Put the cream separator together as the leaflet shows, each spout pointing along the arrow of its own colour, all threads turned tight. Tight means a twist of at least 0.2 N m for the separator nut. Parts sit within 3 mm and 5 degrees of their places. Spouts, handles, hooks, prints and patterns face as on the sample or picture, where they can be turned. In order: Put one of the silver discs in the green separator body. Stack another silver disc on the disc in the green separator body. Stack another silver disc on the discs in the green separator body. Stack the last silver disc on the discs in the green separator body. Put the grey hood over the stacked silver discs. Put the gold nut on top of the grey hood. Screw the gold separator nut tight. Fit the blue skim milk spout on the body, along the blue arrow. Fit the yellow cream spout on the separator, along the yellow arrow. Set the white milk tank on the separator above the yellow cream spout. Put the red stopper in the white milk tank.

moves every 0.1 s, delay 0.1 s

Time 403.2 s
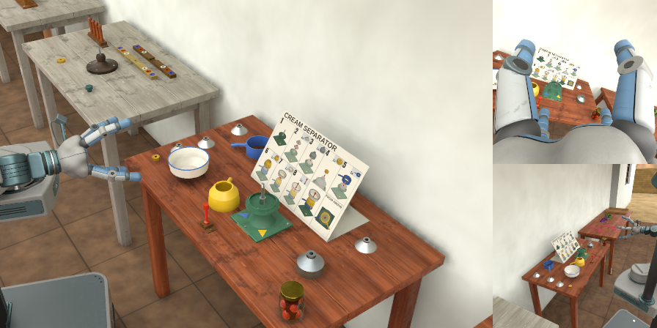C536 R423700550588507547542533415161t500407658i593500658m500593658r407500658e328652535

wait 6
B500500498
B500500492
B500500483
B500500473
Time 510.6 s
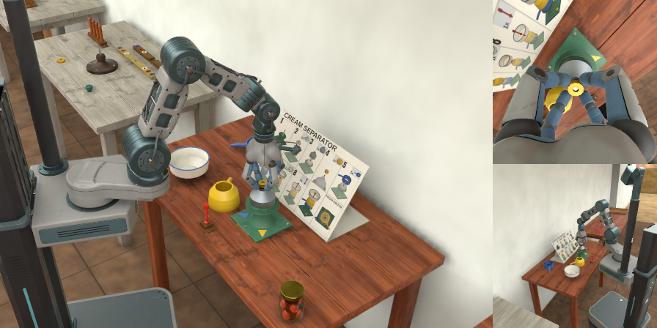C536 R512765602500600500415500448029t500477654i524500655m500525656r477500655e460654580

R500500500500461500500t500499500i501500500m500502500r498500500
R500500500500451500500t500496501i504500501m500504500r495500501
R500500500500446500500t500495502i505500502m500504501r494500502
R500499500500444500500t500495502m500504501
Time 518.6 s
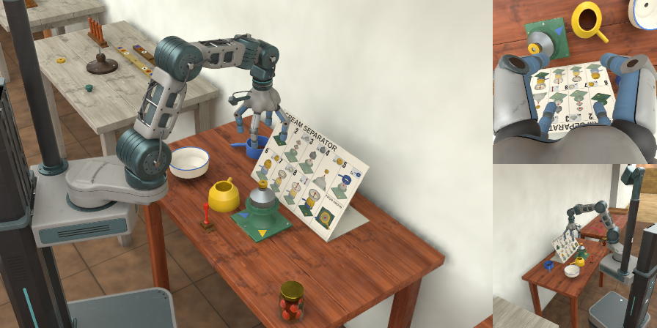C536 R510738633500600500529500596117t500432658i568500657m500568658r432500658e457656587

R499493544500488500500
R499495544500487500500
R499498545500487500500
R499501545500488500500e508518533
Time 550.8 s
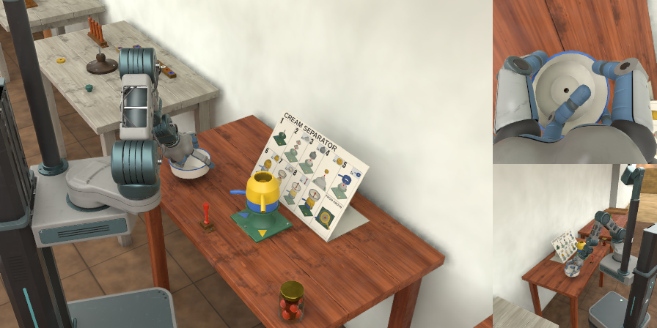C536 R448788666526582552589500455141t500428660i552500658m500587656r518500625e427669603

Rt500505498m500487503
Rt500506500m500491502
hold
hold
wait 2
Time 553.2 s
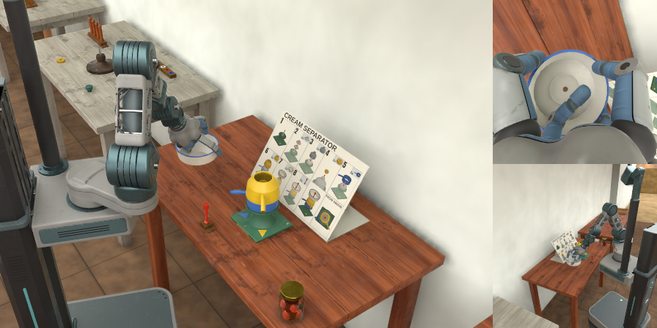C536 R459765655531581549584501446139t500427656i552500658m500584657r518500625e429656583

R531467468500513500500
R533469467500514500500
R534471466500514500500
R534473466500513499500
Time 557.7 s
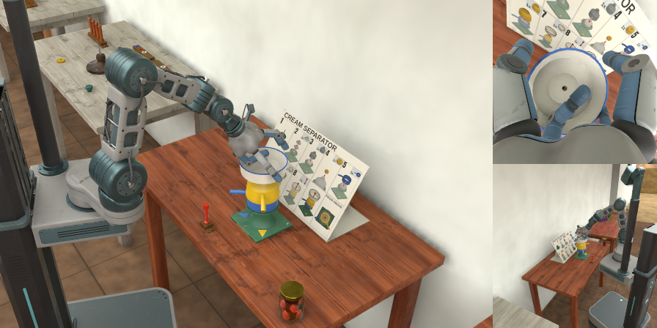C536 R513747603551583522539501408161t500403655i572500657m500585660r518500625e433650553

Rm500518492
Rt500501501m500509496
Rt500504502m500500501
Rt500505503m500495503
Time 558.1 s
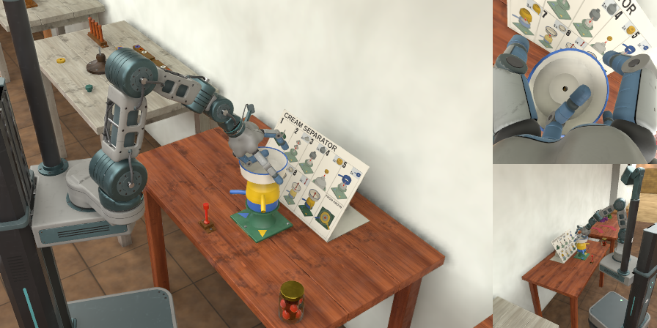C536 R513747603551583522539501408161t500399654i572500657m500600654r518500625e433650554

R500499500t500504502
R500495500t500503502m500497501
R500489500
R500481500
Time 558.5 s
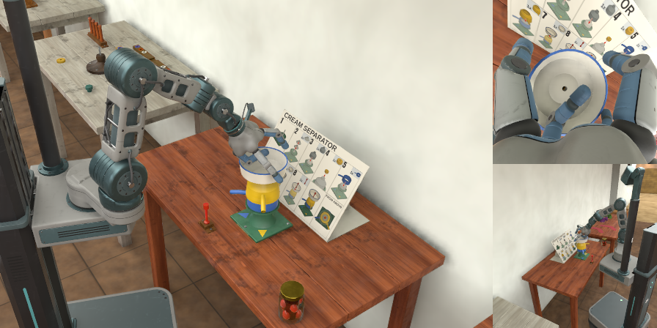C536 R513745603551583522539501408161t500404657i572500657m500595657r518500625e433650553

R499473500
R496463499500500501500
R492454499499500502500
R484450498498501505500
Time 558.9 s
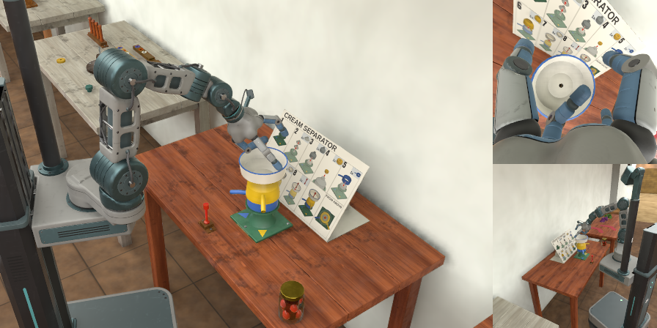C536 R511732603551583522539501408161t500405657i573500657m500595657r518500625e428648549

R476450497498501507500
R466456496498502509500
R458465494497502510500
R451478493496502510500
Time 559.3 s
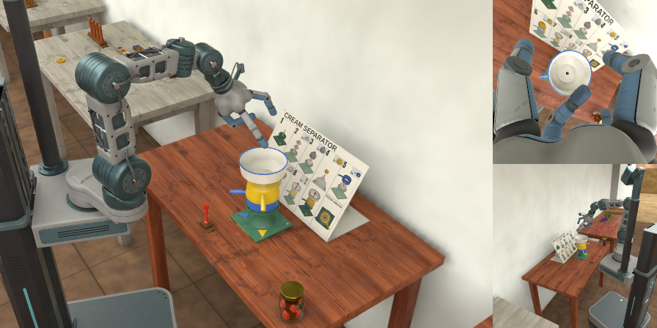C536 R500713601542588519537502407161t500405657i573500657m500595657r518500625e419648542

R447490493496502511500e489501482
R445503492496503511500e491501482
R446514492496503511500
R452527493496502511500
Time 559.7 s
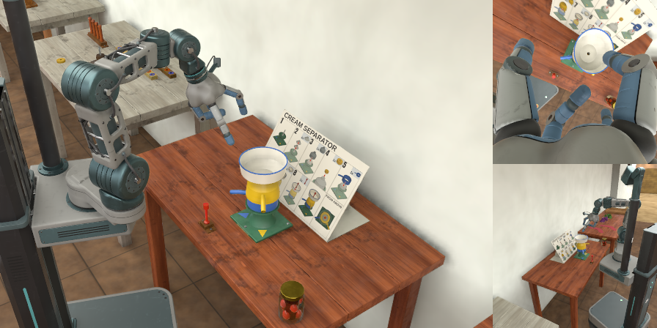C536 R477710597530594513533503406161t500405657i573500657m500595657r518500625e414648534

R460538495496502511500
R470547496496502511500
R480553497496502511500
R491556499496502511500
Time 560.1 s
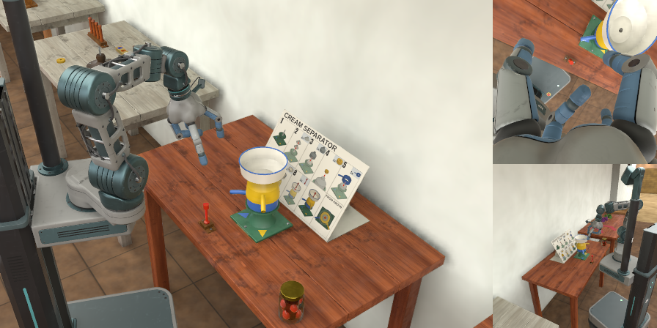C536 R462727594517598507530501405161t500405657i573500657m500595657r518500625e413649530

R497558500497502510500
R500558500498502509500
R500556500498502507500
R500550500499501504500
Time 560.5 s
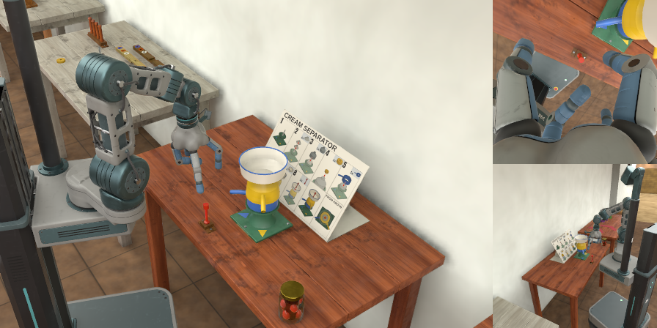C536 R460751594503600501527500404161t500405657i573500657m500595657r518500625e420648542

R500541500499501502500
R500529499e512506518
R500518500e505506510
R499508499501500500500
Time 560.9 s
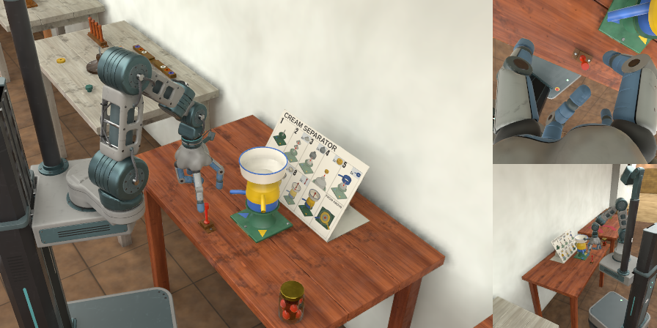C536 R460766594500600499526499403161t500405657i573500657m500595657r518500625e429649554

hold
hold
hold
R504503500t500507500i494500500m500493500r480500519
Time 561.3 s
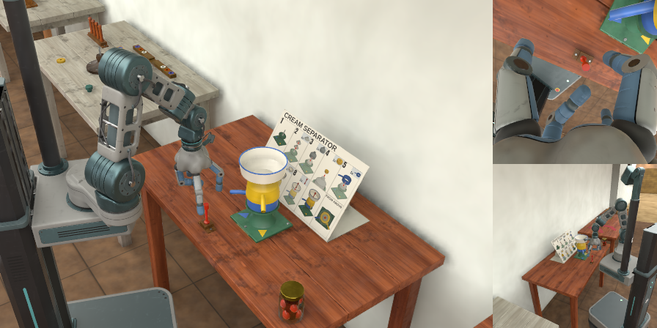C536 R460768594500600500526500403161t500405657i573500657m500595657r518500625e429650555

R508507501t500514500i488500500m500487500r452500532
R513511502i488500500m500487500
R517514503t500512500i488500500m500488500
R515515502t500512500i488500500m500488500
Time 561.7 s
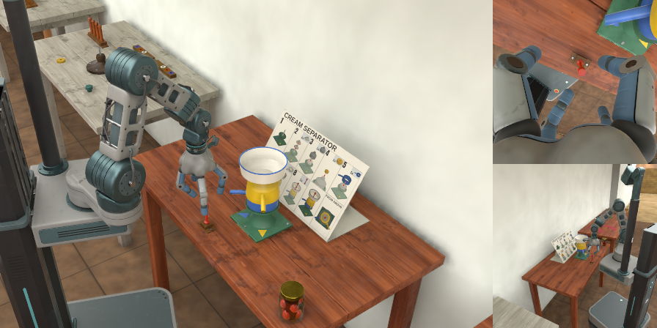C536 R464771595500600500526500403145t500418657i562500657m500582657r479500655e432651558

R509514501t500512500i488500500m500488500
R503517500t500512500i488500500m500488500
R501520500t500512500i488500500m500488500
R500518500t500512500i488500500m500488500
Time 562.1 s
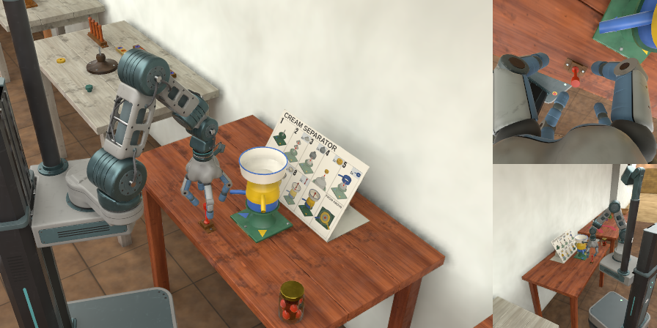C536 R468778595500600500526500403117t500433657i549500657m500569657r471500657e438654563

R500512500t500512500i488500500m500488500
R500506500t500512500i488500500m500488500
Rt500512500i494500500m500488500
Rt500512500i495500500m500488500
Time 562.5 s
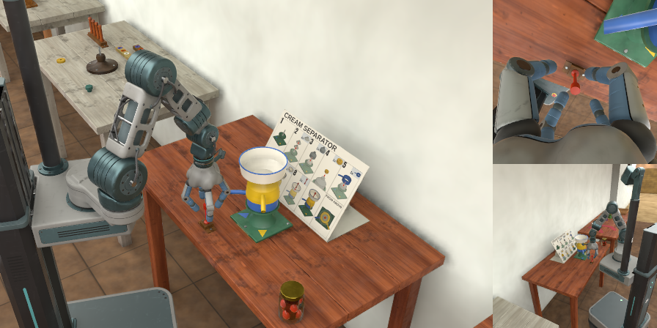C536 R468783595500600500526500403088t500448658i535500658m500555657r471500657e442657567

Rt500512500i496500500m500488500
Rt500512500m500488500
Rt500512500m500488500
Rt500505500m500488500
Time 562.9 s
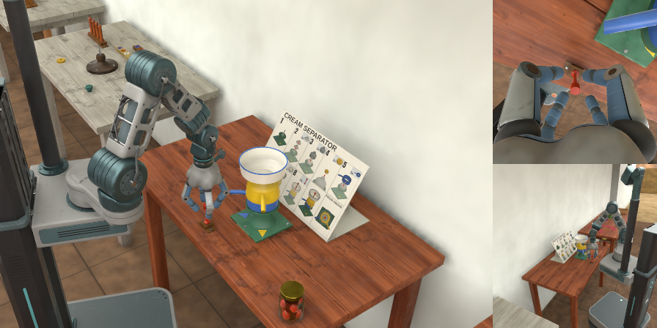C536 R468783595500600500526500403059t500463658i530500658m500541658r471500657e442657567

Rt500505500m500495500
Rt500508500i494500500m500491500r505500500
Rt500512500i488500500m500488500r511500500
Rt500512500i488500500m500488500r511500500
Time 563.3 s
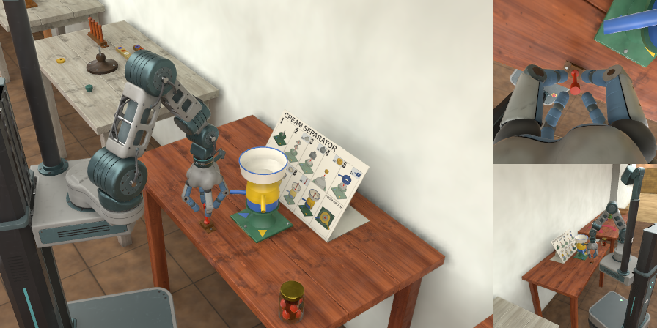C536 R468783595500600500526500403040t500472658i527500658m500531658r473500657e442657567

Rt500513500i488500500m500487500r511500500
Rt500506500i494500500m500488500r505500500
Rt500505500i495500500m500494500r505500500
Rt500502499i497500499m500498499r502500499
